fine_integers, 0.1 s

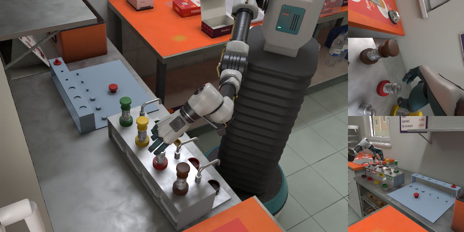R 677 -287 1010, -14 -45 -88, 95 -33 2, 43, tips 15 18 124, 24 75 126, 7 76 126, -10 41 64, -22 39 58. Base. Camera 1414 -35 1834, -72 -21 -67, -34 94 7
67732,-28662,101020,22716,16136,-5597,4258,1545,1787,12439,2414,7518,12585,657,7572,12560,-976,4106,6423,-2184,3944,5839,0,0,0

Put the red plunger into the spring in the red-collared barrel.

67187,-31198,103180,23153,16486,-5076,4234,1552,1721,12440,2416,7493,12586,652,7597,12556,-981,4097,6440,-2085,3948,5930,-6,15,-1
